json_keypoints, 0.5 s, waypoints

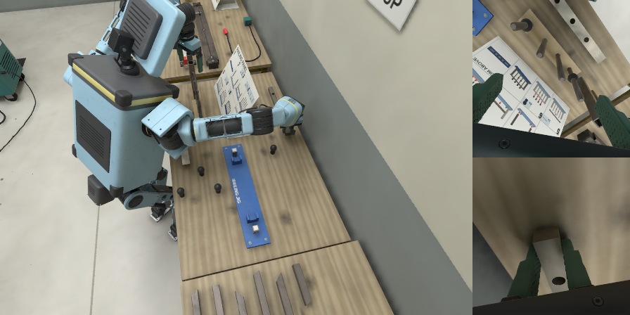R 626 -439 18, 16 13 -98, -79 61 -5, 26. L 364 -44 378, 0 0 -100, 0 100 0, 110. Base. Camera -245 -848 1088, 43 38 -82, 67 -75 0
{"right": {"points": [606.8, -454.7, 135.2, 644.2, -453.3, 18.9, 607.8, -425.2, 16.7]}, "left": {"points": [364.4, -43.9, 497.8, 364.3, 20.9, 377.7, 364.5, -109.1, 377.9]}, "base": [0.0, 0.0, 0.000]}

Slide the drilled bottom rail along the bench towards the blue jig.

{"right": {"points": [467.6, -604.3, 142.2, 494.1, -597.4, 24.9, 478.8, -584.5, 23.9]}, "left": {"points": [363.1, -44.6, 498.3, 363.2, 20.3, 378.2, 363.3, -109.7, 378.4]}, "base": [0.0, 0.0, -0.001]}
